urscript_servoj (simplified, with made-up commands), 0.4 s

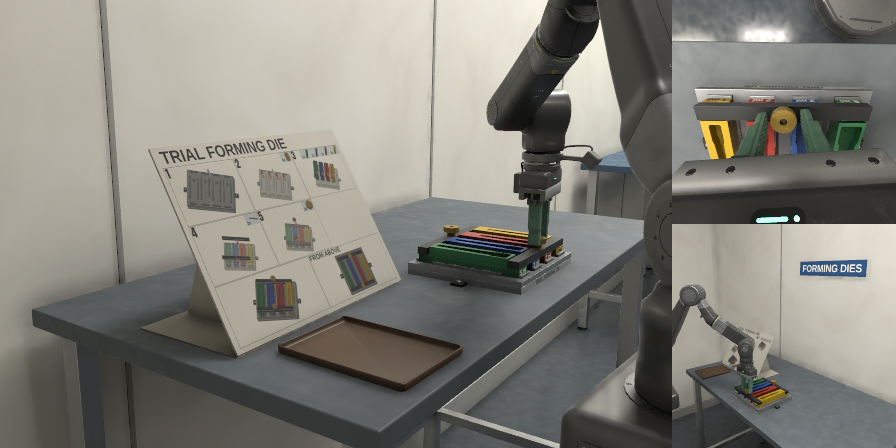R joints 38 45 79 0 56 131, 442 -387 76, 0 0 -100, -19 98 0, 38. Torso joints 483. Base. Camera -98 771 358, 65 -73 -21, -75 -66 0
servoj([0.6700, 0.7842, 1.3818, -0.0049, 0.9749, 2.2875])
rq_move(166)
set_torso([0.483])
set_base([0.000, 0.000, 0.0000])

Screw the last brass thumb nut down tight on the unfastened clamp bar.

servoj([0.6699, 0.7829, 1.3831, -0.0045, 0.9731, 1.3806])
rq_move(167)
